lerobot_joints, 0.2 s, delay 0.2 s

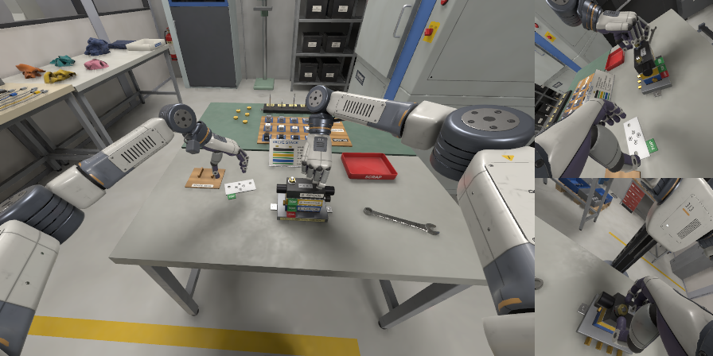R joints 98 24 -106 61 130 -108 -131, 553 -171 123, 1 0 -100, -98 19 -1, 14, tips 18 27 106, 17 69 108, 6 43 70, -10 41 61, -21 39 55. L joints 73 33 -65 80 91 -70 -30, 622 95 110, 0 0 -100, -33 94 0, 70, tips 15 -4 125, 21 -90 126, 4 -90 125, -12 -90 122, -27 -91 109. Torso joints 556. Base. Head -2 43. Camera 133 -3 533, 73 -3 -68, -4 -100 0
{"right_j1.pos": 98.3, "right_j2.pos": 23.7, "right_j3.pos": -106.4, "right_j4.pos": 61.1, "right_j5.pos": 129.9, "right_j6.pos": -107.7, "right_j7.pos": -131.4, "right_grip.pos": 15, "right_thumb_x.pos": 17.6, "right_thumb_y.pos": 26.6, "right_thumb_z.pos": 106.3, "right_index_x.pos": 17.3, "right_index_y.pos": 68.8, "right_index_z.pos": 107.9, "right_middle_x.pos": 6.5, "right_middle_y.pos": 42.8, "right_middle_z.pos": 69.8, "right_ring_x.pos": -9.9, "right_ring_y.pos": 41.1, "right_ring_z.pos": 60.9, "right_little_x.pos": -21.4, "right_little_y.pos": 39.0, "right_little_z.pos": 54.9, "left_j1.pos": 73.4, "left_j2.pos": 32.6, "left_j3.pos": -64.6, "left_j4.pos": 79.6, "left_j5.pos": 90.9, "left_j6.pos": -70.5, "left_j7.pos": -29.7, "left_grip.pos": 73, "left_thumb_x.pos": 15.2, "left_thumb_y.pos": -4.5, "left_thumb_z.pos": 124.5, "left_index_x.pos": 21.0, "left_index_y.pos": -89.7, "left_index_z.pos": 125.7, "left_middle_x.pos": 3.6, "left_middle_y.pos": -90.0, "left_middle_z.pos": 125.4, "left_ring_x.pos": -12.4, "left_ring_y.pos": -90.1, "left_ring_z.pos": 121.6, "left_little_x.pos": -27.2, "left_little_y.pos": -90.9, "left_little_z.pos": 108.6, "t1.pos": 555.6, "forward.pos": 0.0, "left.pos": 0.0, "turn_left.pos": 0.0, "pan.pos": -2.5, "tilt.pos": 42.9}

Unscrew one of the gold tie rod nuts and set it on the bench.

{"right_j1.pos": 100.3, "right_j2.pos": 39.0, "right_j3.pos": -107.1, "right_j4.pos": 75.8, "right_j5.pos": 137.7, "right_j6.pos": -78.5, "right_j7.pos": -88.3, "right_grip.pos": 15, "right_thumb_x.pos": 17.4, "right_thumb_y.pos": 26.2, "right_thumb_z.pos": 107.0, "right_index_x.pos": 17.6, "right_index_y.pos": 67.3, "right_index_z.pos": 107.9, "right_middle_x.pos": 6.5, "right_middle_y.pos": 43.4, "right_middle_z.pos": 73.5, "right_ring_x.pos": -9.9, "right_ring_y.pos": 39.4, "right_ring_z.pos": 65.3, "right_little_x.pos": -21.5, "right_little_y.pos": 39.0, "right_little_z.pos": 58.0, "left_j1.pos": 73.4, "left_j2.pos": 32.6, "left_j3.pos": -64.7, "left_j4.pos": 79.7, "left_j5.pos": 90.9, "left_j6.pos": -70.4, "left_j7.pos": -29.7, "left_grip.pos": 73, "left_thumb_x.pos": 15.3, "left_thumb_y.pos": -4.2, "left_thumb_z.pos": 124.5, "left_index_x.pos": 20.9, "left_index_y.pos": -89.9, "left_index_z.pos": 125.7, "left_middle_x.pos": 3.6, "left_middle_y.pos": -89.8, "left_middle_z.pos": 125.3, "left_ring_x.pos": -12.4, "left_ring_y.pos": -89.8, "left_ring_z.pos": 121.6, "left_little_x.pos": -27.3, "left_little_y.pos": -92.2, "left_little_z.pos": 108.5, "t1.pos": 555.8, "forward.pos": 0.0, "left.pos": 0.1, "turn_left.pos": 0.0, "pan.pos": -2.5, "tilt.pos": 42.9}
